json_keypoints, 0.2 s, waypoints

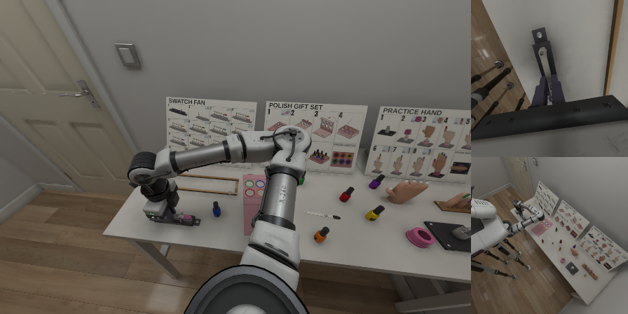R 484 271 43, 0 0 -100, 100 4 0, 9. Base. Camera 253 13 545, 73 11 -67, 15 -99 0
{"arm": {"points": [483.1, 271.0, 163.5, 469.0, 270.1, 43.4, 498.0, 271.4, 43.5]}, "base": [0.0, 0.0, 0.000]}

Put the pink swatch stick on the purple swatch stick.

{"arm": {"points": [482.4, 270.3, 162.3, 472.8, 269.6, 42.3, 492.8, 270.4, 42.4]}, "base": [-0.2, -0.1, 0.000]}
